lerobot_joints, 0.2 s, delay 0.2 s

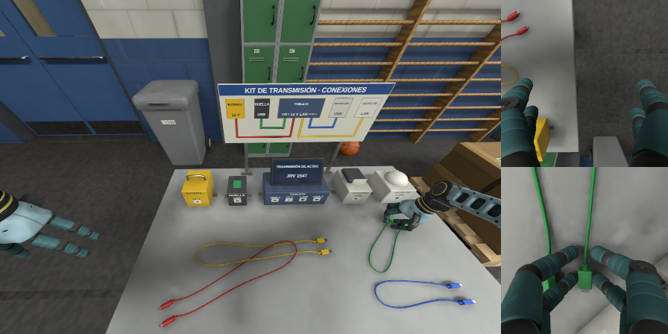R joints 80 68 -119 52 127 -54 -74, 456 -571 19, 14 14 -98, 70 69 20, 12, tips 19 -14 131, 19 14 131, -19 16 131, -19 -16 132. L joints 91 113 -80 131 96 -98 -71, 286 428 254, 0 0 -100, 0 100 0, 112, tips 19 66 131, 19 -66 131, -19 -66 131, -19 66 131. Torso joints 737. Base. Camera 134 -1 641, 71 -1 -70, -1 -100 0
{"right_j1.pos": 79.5, "right_j2.pos": 67.9, "right_j3.pos": -119.4, "right_j4.pos": 51.8, "right_j5.pos": 126.5, "right_j6.pos": -53.9, "right_j7.pos": -74.1, "right_grip.pos": 11, "right_thumb_x.pos": 18.6, "right_thumb_y.pos": -14.0, "right_thumb_z.pos": 131.3, "right_index_x.pos": 18.6, "right_index_y.pos": 14.4, "right_index_z.pos": 130.9, "right_middle_x.pos": -18.6, "right_middle_y.pos": 16.5, "right_middle_z.pos": 131.4, "right_ring_x.pos": -18.6, "right_ring_y.pos": -15.7, "right_ring_z.pos": 131.7, "left_j1.pos": 91.1, "left_j2.pos": 112.6, "left_j3.pos": -80.5, "left_j4.pos": 131.4, "left_j5.pos": 96.4, "left_j6.pos": -98.0, "left_j7.pos": -70.9, "left_grip.pos": 100, "left_thumb_x.pos": 18.6, "left_thumb_y.pos": 66.0, "left_thumb_z.pos": 131.1, "left_index_x.pos": 18.6, "left_index_y.pos": -66.0, "left_index_z.pos": 131.1, "left_middle_x.pos": -18.6, "left_middle_y.pos": -66.0, "left_middle_z.pos": 131.1, "left_ring_x.pos": -18.6, "left_ring_y.pos": 66.0, "left_ring_z.pos": 131.1, "t1.pos": 737.2, "forward.pos": 0.0, "left.pos": 0.0, "turn_left.pos": 0.0}

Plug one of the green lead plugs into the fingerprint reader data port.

{"right_j1.pos": 82.2, "right_j2.pos": 61.3, "right_j3.pos": -124.4, "right_j4.pos": 50.3, "right_j5.pos": 116.1, "right_j6.pos": -56.8, "right_j7.pos": -62.5, "right_grip.pos": 10, "right_thumb_x.pos": 18.6, "right_thumb_y.pos": -13.6, "right_thumb_z.pos": 130.9, "right_index_x.pos": 18.6, "right_index_y.pos": 13.6, "right_index_z.pos": 131.0, "right_middle_x.pos": -18.6, "right_middle_y.pos": 12.5, "right_middle_z.pos": 131.4, "right_ring_x.pos": -18.6, "right_ring_y.pos": -17.1, "right_ring_z.pos": 132.3, "left_j1.pos": 91.1, "left_j2.pos": 112.4, "left_j3.pos": -80.4, "left_j4.pos": 131.4, "left_j5.pos": 96.4, "left_j6.pos": -98.1, "left_j7.pos": -70.8, "left_grip.pos": 100, "left_thumb_x.pos": 18.6, "left_thumb_y.pos": 66.1, "left_thumb_z.pos": 131.0, "left_index_x.pos": 18.6, "left_index_y.pos": -66.1, "left_index_z.pos": 131.0, "left_middle_x.pos": -18.6, "left_middle_y.pos": -66.1, "left_middle_z.pos": 131.0, "left_ring_x.pos": -18.6, "left_ring_y.pos": 66.1, "left_ring_z.pos": 131.0, "t1.pos": 737.1, "forward.pos": 0.1, "left.pos": 0.0, "turn_left.pos": 0.0}
